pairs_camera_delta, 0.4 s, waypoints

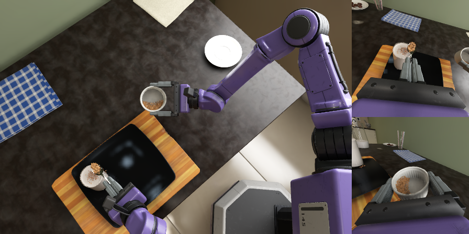R -75 -61 960, -99 0 17, 0 -100 -1, 88. L -190 193 805, -60 -39 70, 70 -68 22, 6. Camera 998, 0 -32 -95

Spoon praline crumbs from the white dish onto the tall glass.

R: position x=+30 y=-144 z=+69 rotation rx=-15.2 ry=+8.3 rz=+19.1 grip=-10 | L: position x=-5 y=+1 z=+0 rotation rx=+0.1 ry=-0.1 rz=+0.0 grip=-6
